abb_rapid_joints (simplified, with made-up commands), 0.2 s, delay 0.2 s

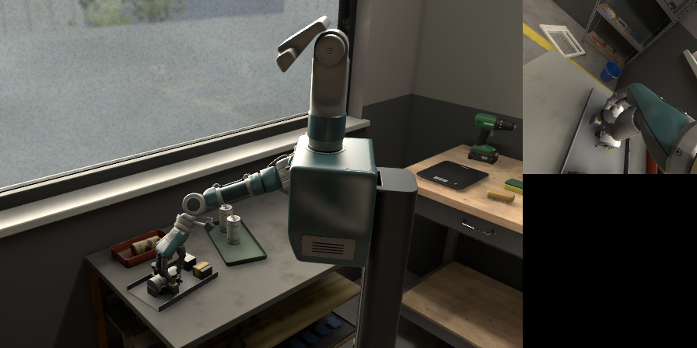R joints 22 57 -42 84 88 -45 -48, 498 -292 898, -1 -1 -100, 64 77 -2, 20, tips 16 30 124, 24 65 125, 7 65 125, -9 40 60, -21 40 54. Torso joints 874. Base. Camera 31 973 1800, 14 -91 -39, -99 -16 1
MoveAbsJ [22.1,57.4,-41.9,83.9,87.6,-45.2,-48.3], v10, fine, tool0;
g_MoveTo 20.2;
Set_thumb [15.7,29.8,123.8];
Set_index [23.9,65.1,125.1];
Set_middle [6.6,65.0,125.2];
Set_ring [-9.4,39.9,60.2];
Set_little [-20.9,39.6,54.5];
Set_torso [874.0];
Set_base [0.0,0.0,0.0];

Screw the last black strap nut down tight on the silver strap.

MoveAbsJ [6.5,51.6,-25.9,97.5,41.2,-44.9,12.3], v400, fine, tool0;
g_MoveTo 5.5;
Set_thumb [17.0,41.5,120.7];
Set_index [22.7,58.2,123.3];
Set_middle [6.2,56.3,122.2];
Set_ring [-10.4,40.9,56.8];
Set_little [-21.0,40.5,52.1];
